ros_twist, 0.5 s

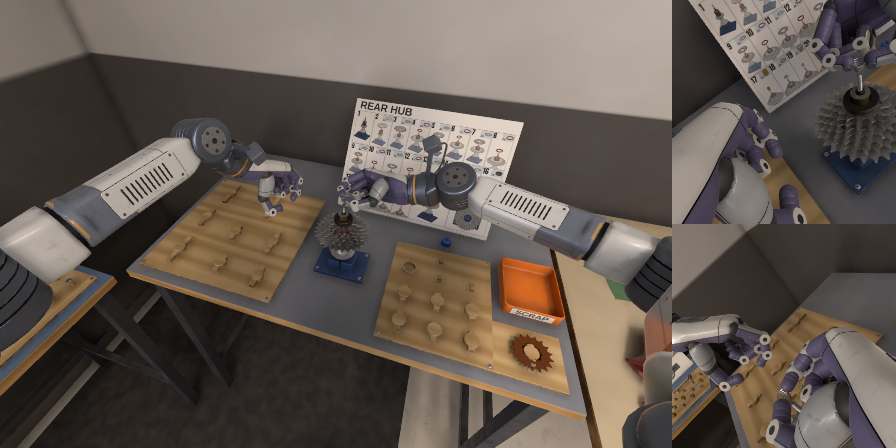R 594 -176 196, -9 94 -32, 100 7 -6, 2, tips 17 34 106, 18 57 108, 7 44 66, -10 41 60, -21 40 54. L 645 -74 163, -20 -17 -97, -63 78 -1, 16, tips 17 -25 106, 17 -69 108, 6 -43 74, -10 -40 66, -21 -39 60. Base. Head -17 43. Camera 129 -24 592, 70 -21 -69, -29 -96 0

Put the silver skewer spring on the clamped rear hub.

right_twist: {linear: {x: 0.000, y: -0.001, z: -0.006}, angular: {x: 0.01, y: 0.01, z: 0.00}}
right_gripper: {position: 0.000}
right_thumb: {thumb_x: 0.000, thumb_y: 0.000, thumb_z: 0.000}
right_index: {index_x: 0.000, index_y: 0.000, index_z: 0.000}
right_middle: {middle_x: 0.000, middle_y: 0.000, middle_z: 0.000}
right_ring: {ring_x: 0.000, ring_y: 0.000, ring_z: 0.000}
right_little: {little_x: 0.000, little_y: 0.000, little_z: 0.000}
left_twist: {linear: {x: 0.000, y: 0.000, z: 0.000}, angular: {x: 0.00, y: 0.00, z: 0.00}}
left_gripper: {position: 0.016}
left_thumb: {thumb_x: 0.000, thumb_y: 0.000, thumb_z: 0.000}
left_index: {index_x: 0.000, index_y: 0.000, index_z: 0.000}
left_middle: {middle_x: 0.000, middle_y: 0.000, middle_z: 0.000}
left_ring: {ring_x: 0.000, ring_y: 0.000, ring_z: 0.000}
left_little: {little_x: 0.000, little_y: 0.000, little_z: 0.000}
cmd_vel: {linear: {x: 0.000, y: 0.000}, angular: {z: 0.000}}
head: {pan: 0.00, tilt: 0.00}
